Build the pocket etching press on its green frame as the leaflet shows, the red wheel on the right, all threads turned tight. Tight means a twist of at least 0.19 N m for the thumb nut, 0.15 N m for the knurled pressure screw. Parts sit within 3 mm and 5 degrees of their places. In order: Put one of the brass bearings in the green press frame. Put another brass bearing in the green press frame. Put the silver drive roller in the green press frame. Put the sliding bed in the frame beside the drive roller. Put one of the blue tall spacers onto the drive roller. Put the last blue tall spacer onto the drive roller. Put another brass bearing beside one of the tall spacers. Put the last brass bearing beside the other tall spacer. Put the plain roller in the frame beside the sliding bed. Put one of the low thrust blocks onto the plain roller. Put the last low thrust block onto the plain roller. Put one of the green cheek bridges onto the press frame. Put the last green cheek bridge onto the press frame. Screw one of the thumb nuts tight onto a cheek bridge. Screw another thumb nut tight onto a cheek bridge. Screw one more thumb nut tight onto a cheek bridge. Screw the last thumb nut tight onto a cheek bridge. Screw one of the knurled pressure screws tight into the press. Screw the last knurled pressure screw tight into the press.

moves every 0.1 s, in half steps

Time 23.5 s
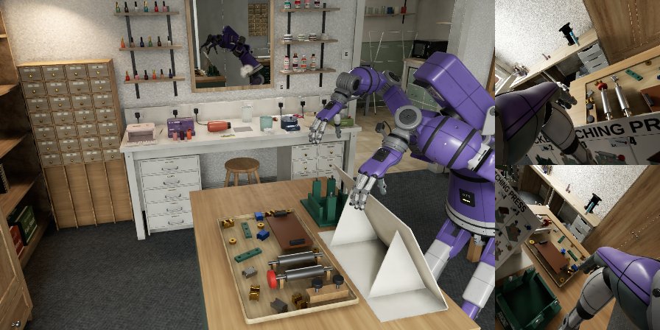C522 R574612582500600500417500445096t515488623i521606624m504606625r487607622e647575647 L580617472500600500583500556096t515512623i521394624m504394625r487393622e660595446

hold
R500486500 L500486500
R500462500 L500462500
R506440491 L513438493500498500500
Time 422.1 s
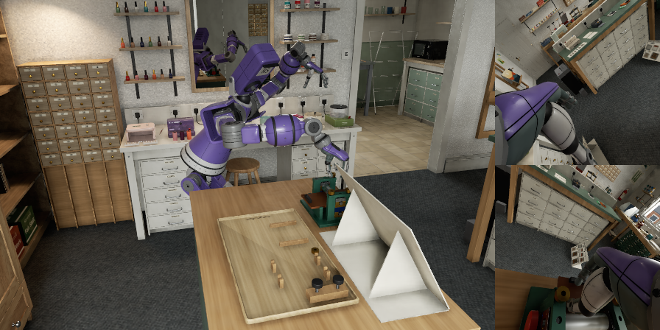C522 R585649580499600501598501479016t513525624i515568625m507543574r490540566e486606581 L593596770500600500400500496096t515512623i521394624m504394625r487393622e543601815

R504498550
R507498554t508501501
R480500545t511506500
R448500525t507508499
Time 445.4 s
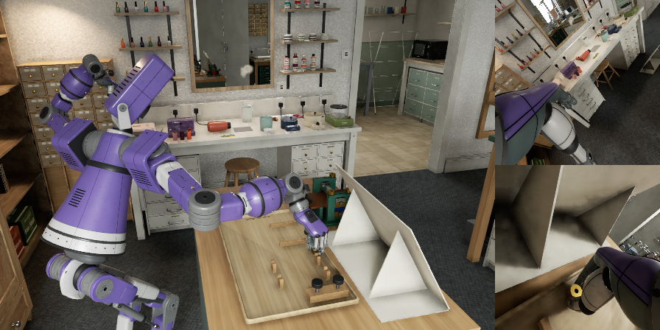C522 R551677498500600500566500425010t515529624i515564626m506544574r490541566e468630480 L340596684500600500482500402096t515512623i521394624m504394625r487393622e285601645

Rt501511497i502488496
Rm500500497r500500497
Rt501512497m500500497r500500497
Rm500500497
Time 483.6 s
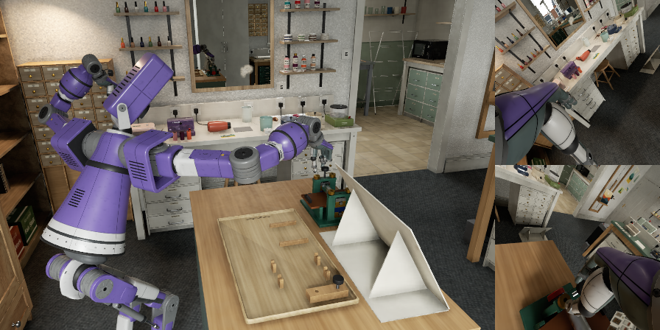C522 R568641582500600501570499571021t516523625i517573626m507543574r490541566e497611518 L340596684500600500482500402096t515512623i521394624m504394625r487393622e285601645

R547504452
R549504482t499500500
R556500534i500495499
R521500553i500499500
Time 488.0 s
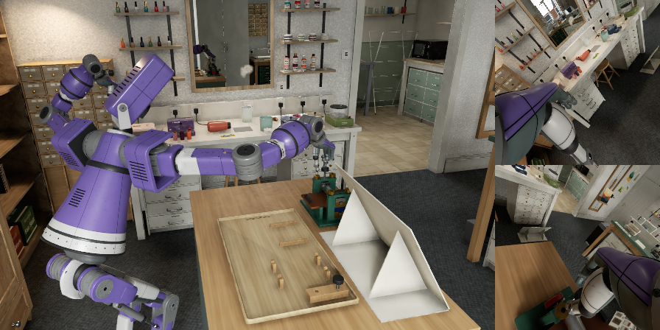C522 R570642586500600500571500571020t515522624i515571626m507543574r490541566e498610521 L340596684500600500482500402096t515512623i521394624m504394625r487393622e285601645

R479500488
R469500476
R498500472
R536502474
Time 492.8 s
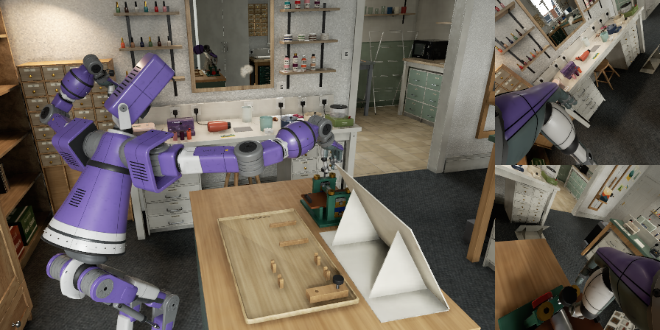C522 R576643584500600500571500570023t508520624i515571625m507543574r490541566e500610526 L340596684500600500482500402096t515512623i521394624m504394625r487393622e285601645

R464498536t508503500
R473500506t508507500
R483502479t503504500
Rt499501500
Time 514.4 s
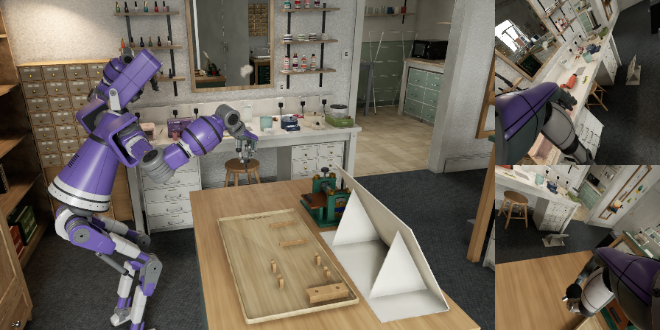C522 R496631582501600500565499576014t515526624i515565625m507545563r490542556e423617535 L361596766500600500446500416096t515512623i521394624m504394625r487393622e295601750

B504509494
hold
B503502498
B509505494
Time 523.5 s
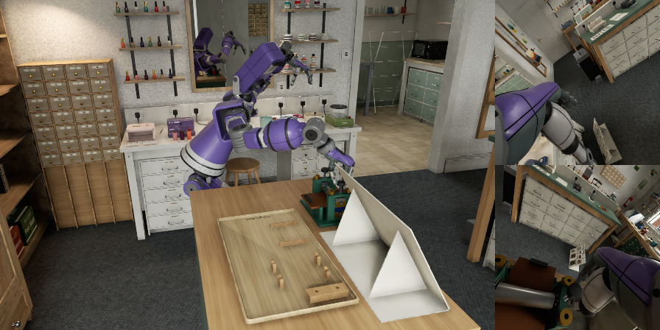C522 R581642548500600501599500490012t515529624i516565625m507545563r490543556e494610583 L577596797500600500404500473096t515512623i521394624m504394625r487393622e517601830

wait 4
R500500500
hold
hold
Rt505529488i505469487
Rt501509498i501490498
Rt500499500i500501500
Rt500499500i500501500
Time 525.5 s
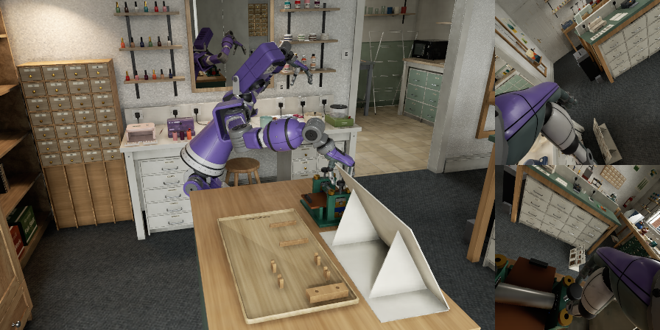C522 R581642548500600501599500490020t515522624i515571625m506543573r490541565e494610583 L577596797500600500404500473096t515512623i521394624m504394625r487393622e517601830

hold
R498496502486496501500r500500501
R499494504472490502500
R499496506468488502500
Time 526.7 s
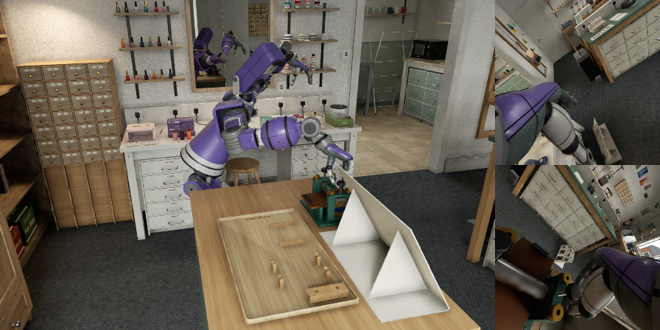C522 R581641549501594466600500503020t515522624i515571625m507544574r490540566e487612583 L577596797500600500404500473096t515512623i521394624m504394625r487393622e517601830

R500502500
R500504500
R500504500
R498502502
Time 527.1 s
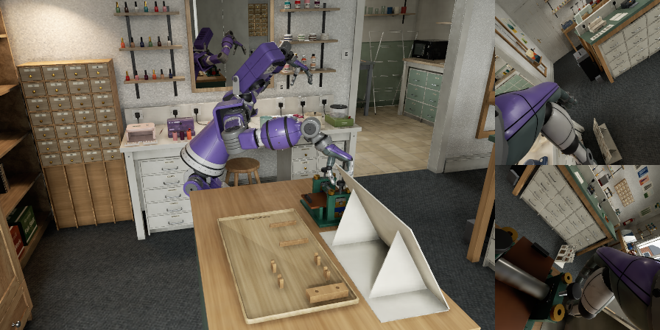C522 R580642549501594466600500503020t515522624i515571625m507544574r490540566e487612583 L577596797500600500404500473096t515512623i521394624m504394625r487393622e517601830

R499502515
R495500527
R475500528
R460500516
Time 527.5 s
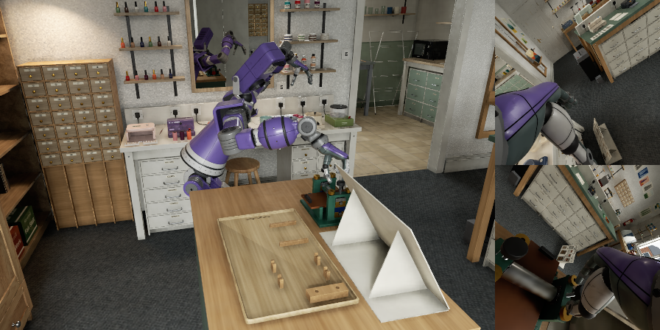C522 R577642554501594466600500503020t515522624i515571625m507544574r490540566e483612583 L577596797500600500404500473096t515512623i521394624m504394625r487393622e517601830

R481500487500500500500
R508500460
R508502439i498499500
R501504434i498496500
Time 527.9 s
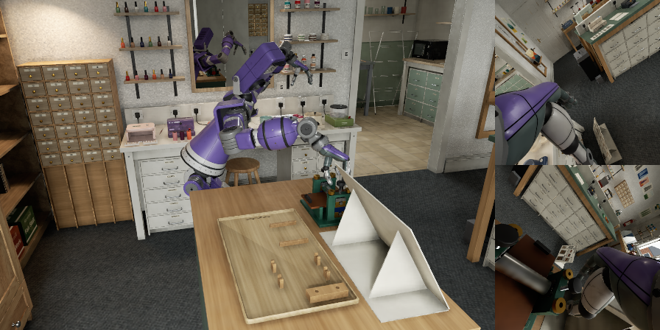C522 R577642546501594466600500504024t515522624i515577626m507544574r490540566e484612583 L577597798500600500404500473096t515512623i521394624m504394625r487393622e517601830

R528504458i499491500
R566500493
R548500527i500499500
R503500546i500501500
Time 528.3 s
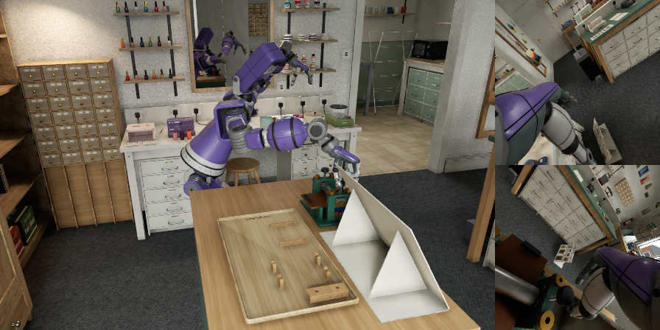C522 R585642546501594466600500503022t511521624i515570626m507544574r490540566e493611583 L578597797500600500404500473096t515512623i521394624m504394625r487393622e517601830

R489498555
R495498558t506503501
R471498540t506506501
R438500506t503504500
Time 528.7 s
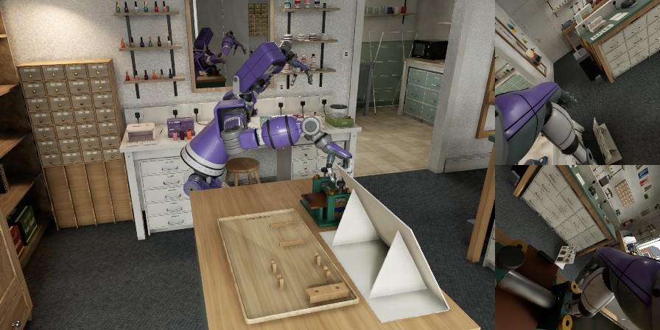C522 R580642555501594465600500503020t516523625i515571626m507544574r490540566e486612583 L577597798500600500404500473096t515512623i521394624m504394625r487393622e517601830

R454500475t500501500
R496500452t499499500
R508504439
R501506434
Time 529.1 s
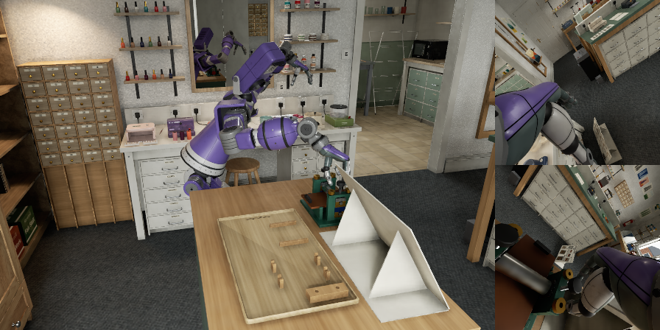C522 R578642548502594466600500504023t516523625i516578626m507544574r490540566e484612583 L577597798500600500404500473096t515512623i521394624m504394625r487393622e517601830

R529504460i499491499
R566498493
R546498527i500499500
R506500548i500501500
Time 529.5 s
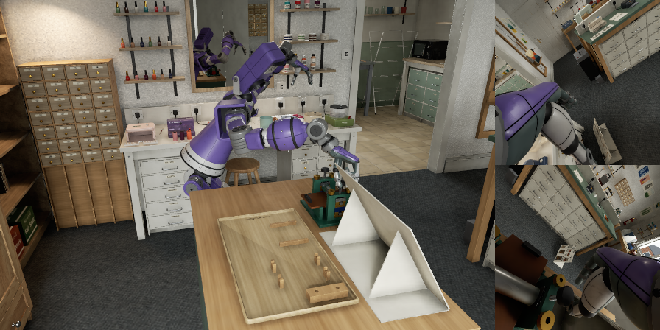C522 R585642546501594466600500503021t512521625i515570626m507544574r490540566e493612583 L578597797500600500404500473096t515512623i521394624m504394625r487393622e517601830

R488500553
R495498558t506503500
R471500538t506507499
R436502509
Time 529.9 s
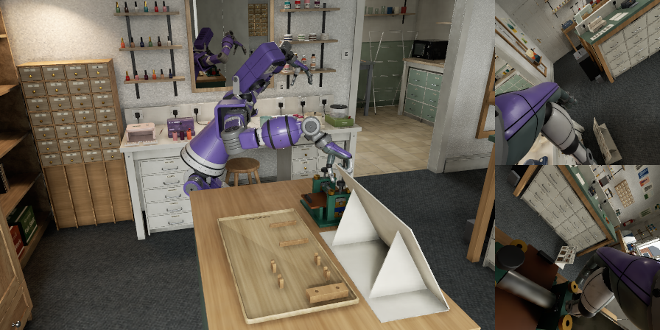C522 R580642555501594465600500503020t516523624i515571625m507544574r490540566e486612583 L577597798500600500404500473096t515512623i521394624m504394625r487393622e517601830

R454500475t500501500
R497500454t499499500
R508502439
R501504434
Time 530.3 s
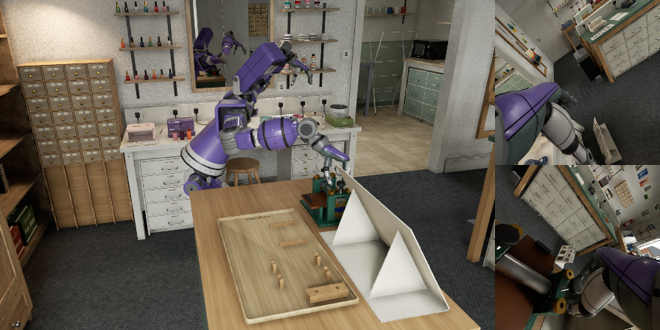C522 R578642546501594466600500504023t515523624i515577626m507544574r490540566e484612583 L578597798500600500404500473096t515512623i521394624m504394625r487393622e517601830

R528502456i499491499
R564500493i500496499e568490505 Le500500498
R548500527i500499500
R507498545i500501500
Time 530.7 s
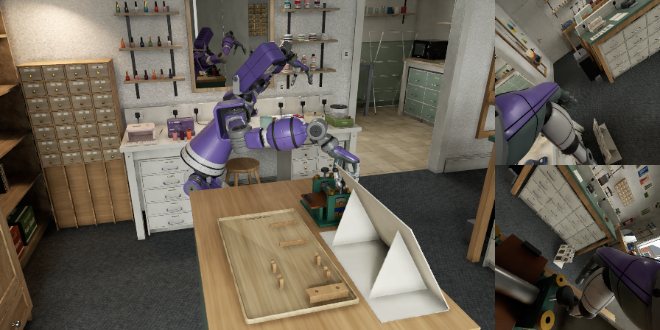C522 R585642546501594466600500503021t511521624i515571625m507544574r490540566e493611583 L578597797500600500404500473096t515512623i521394624m504394625r487393622e517601830

R491500555
R495498558t506503500
R469498541t507506500
R436500509
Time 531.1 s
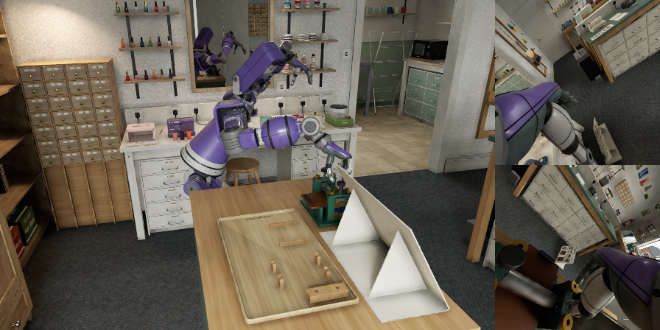C522 R579642555501594465600500503020t516522624i515571625m507544574r490540566e486612583 L577597798500600500404500473096t515512623i521394624m504394625r487393622e517601830

R456500474t500501500
R499500453
R510502439
R503504434i498495500
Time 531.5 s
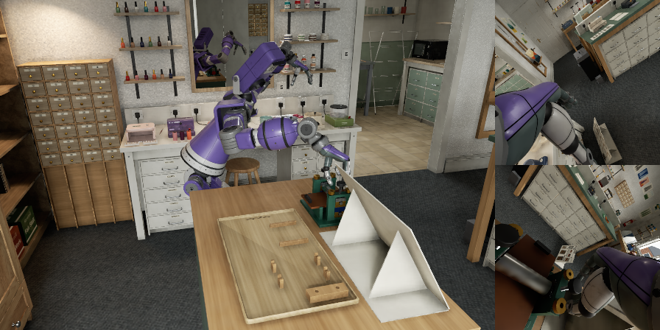C522 R578642546501594466600500504022t515523624i515577626m507544574r490540566e484612583 L578597798500600500404500473096t515512623i521394624m504394625r487393622e517601830

R528504458i499492499
R564500493
R546500527i501500500
R503500546
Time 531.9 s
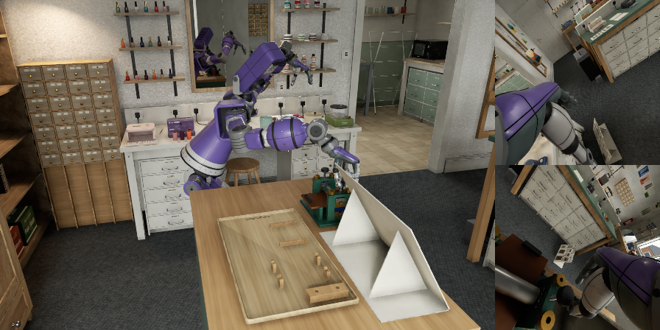C522 R585643546501594466600500503021t511521624i515571625m507544574r490540566e493611583 L578597797500600500404500473096t515512623i521394624m504394625r487393622e517601830

R491498555t502500500i500501500
R501496557t507503500
R495498536t507506500
R476502505t504505499
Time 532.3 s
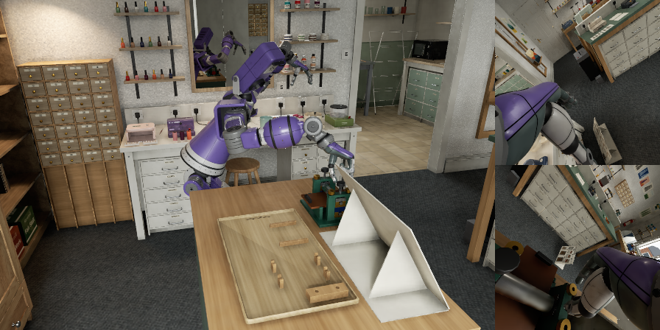C522 R583642555501594465600500504021t516522624i515571625m507544574r490540566e488612583 L577596798500600500404500473096t515512623i521394624m504394625r487393622e517601830

R476502493t500501500
R487500496
Rt498499500
hold
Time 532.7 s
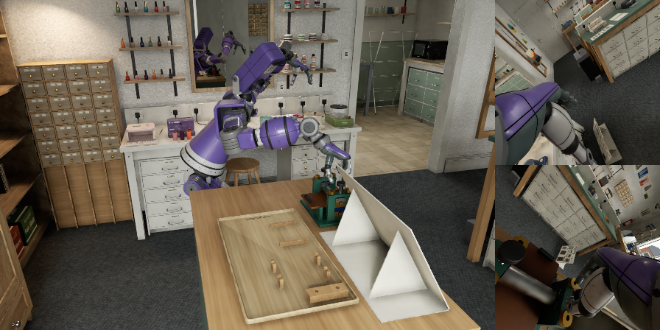C522 R580642554501594466600500503020t516522624i515571625m507544574r490540566e485612583 L577596797500600500404500473096t515512623i521394624m504394625r487393622e517601830

hold
R500500498
R488500500
R465500507
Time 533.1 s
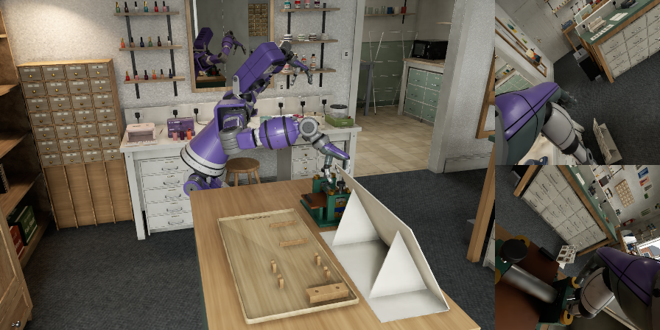C522 R578642554501594466600500503020t515522624i515571625m507544574r490540566e484612583 L577596797500600500404500473096t515512623i521394624m504394625r487393622e517601830

R466500495
R498500468
R514500446
R501502433
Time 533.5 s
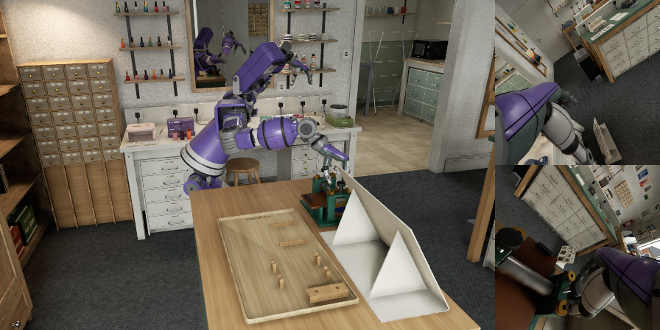C522 R578642548502594466600500504024t515522624i515578626m507544574r490540566e484612583 L577597798500600500404500473096t515512623i521394624m504394625r487393622e517601830

R509504445i498493499
R552502475i500492499
R562500512i500498500
R524500540
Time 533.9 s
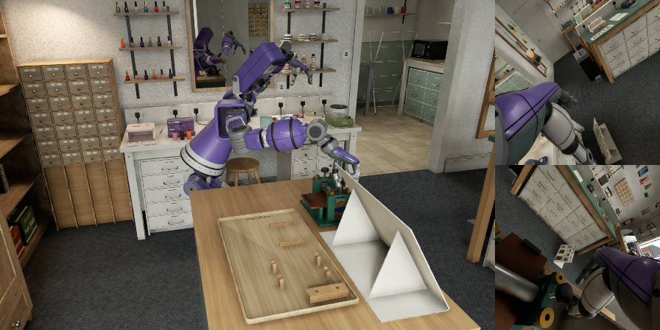C522 R585643545501594466600500503021t513521624i515571625m507544574r490540566e493612583 L577596797500600500404500473096t515512623i521394624m504394625r487393622e517601830

R492500551
R498498560
R488498551t507505500
R448500525t505507500
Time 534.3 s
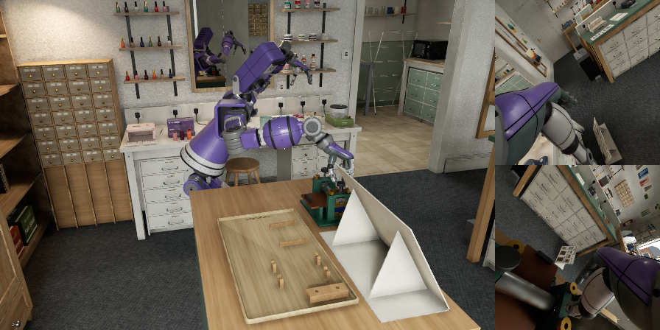C522 R583642554501594465600500504022t515521624i515571625m507544574r490540566e488612583 L577596797500600500404500473096t515512623i521394624m504394625r487393622e517601830

R439500490t501502500
R480500463
R510502447t499499500
R501504433
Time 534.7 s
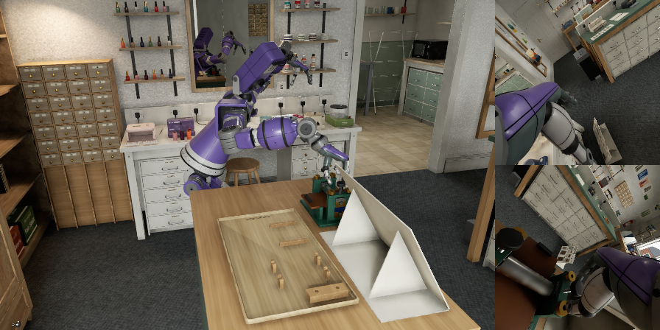C522 R578642550502594466600499505023t516523624i516576626m507544574r490540566e484612583 L577596798500600500404500473096t515512623i521394624m504394625r487393622e517601830

R509504443
R550500476i500493499
R562498512i500498500
R526500540i500500501
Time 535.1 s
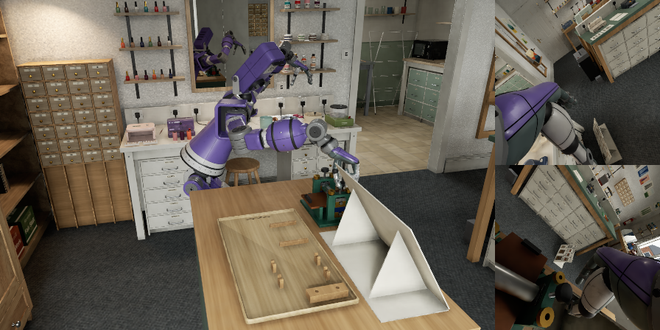C522 R585643545501594466600500503021t514521624i515571625m507544574r490540566e493612583 L577596797500600500404500473096t515512623i521394624m504394625r487393622e517601830

R492500553i500501500
R496498560t504502500
R488498549t506506500
R450500524t504507499
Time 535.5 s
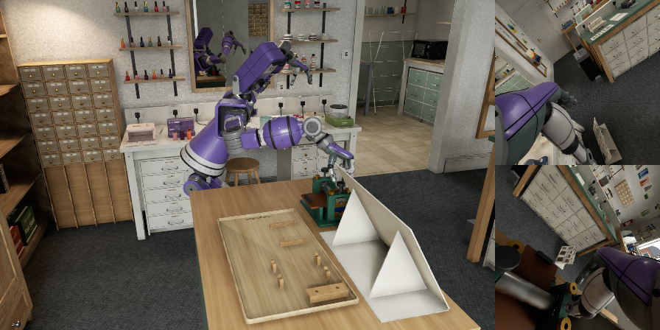C522 R582642555501594465600500504021t515522624i515571625m507544574r490540566e488612583 L577596798500600500404500473096t515512623i521394624m504394625r487393622e517601830

R439502490t501502500
R478500462
R508502447t499499500
R501504434i499496500
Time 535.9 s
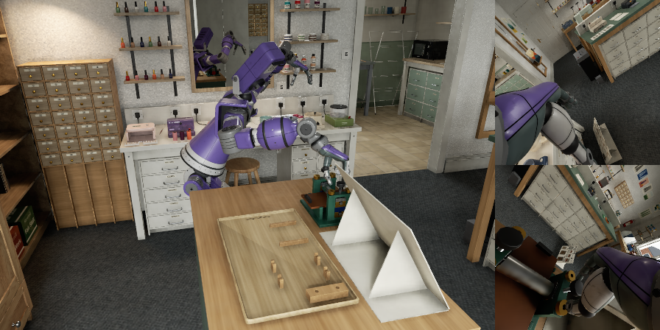C522 R578642548502594466600500504023t515523624i515578626m507544574r490540566e483612583 L577597798500600500404500473096t515512623i521394624m504394625r487393622e517601830

R510504447i499493500
R550500476i500492499
R561500510i500498500e558496505 Le500500498
R524502538i500501500
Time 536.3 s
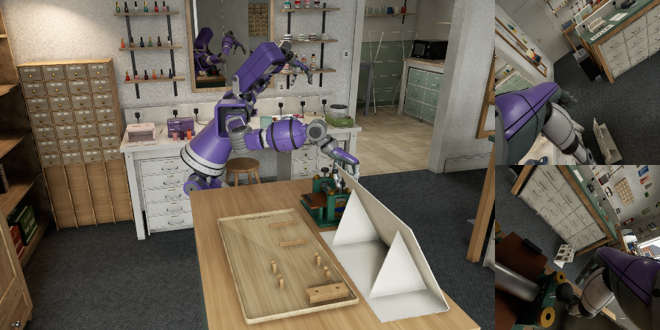C522 R585643545501594466600500503021t514522624i515570625m507544574r490540566e493612583 L577596797500600500404500473096t515512623i521394624m504394625r487393622e517601830

R494498550
R496498560
R486498552t507504500
R448500527t506507500
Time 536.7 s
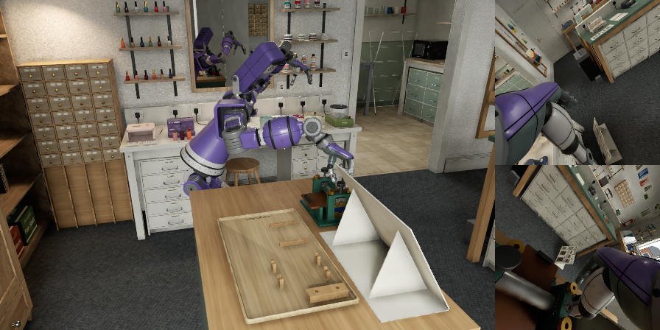C522 R582643555501594465600500504021t515521624i515571625m507544574r490540566e487612583 L577596797500600500404500473096t515512623i521394624m504394625r487393622e517601830

R441500490t501503500
R478500462t499500500
R508502447
R501504434
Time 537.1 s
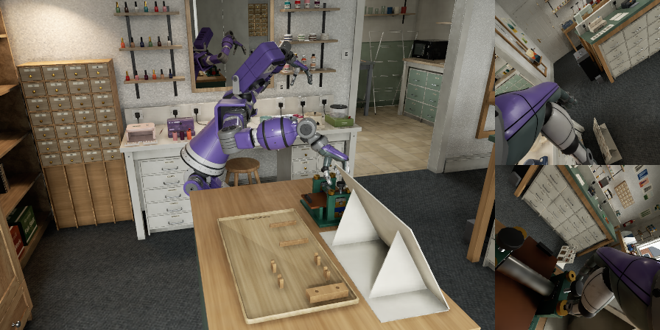C522 R578642548502594466600500504024t515522624i515578626m507544574r490540566e483612583 L577597798500600500404500473096t515512623i521394624m504394625r487393622e517601830

R511504445i499493499
R552500473i500491499
R561498510i500497500
R524500540i500501500
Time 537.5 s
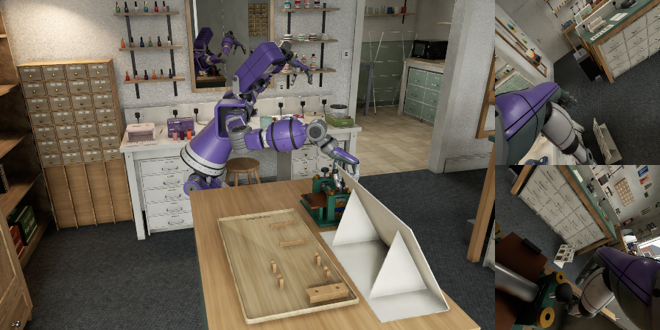C522 R585643545501594466600500503021t513521624i515570625m507544574r490540566e493612583 L577596797500600500404500473096t515512623i521394624m504394625r487393622e517601830

R492500553
R496498560i500501500
R500498549t507505500
R485500517t505507499
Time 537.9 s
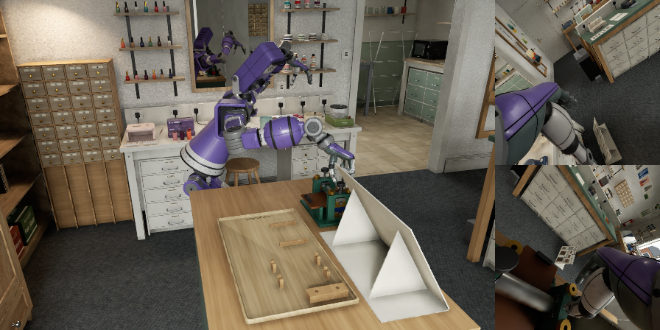C522 R583643555501594465600500503021t516522624i515571625m507544574r490540566e489612583 L577596798500600500404500473096t515512623i521394624m504394625r487393622e517601830

R473502495t501502500
Rt499500500
hold
R502500502
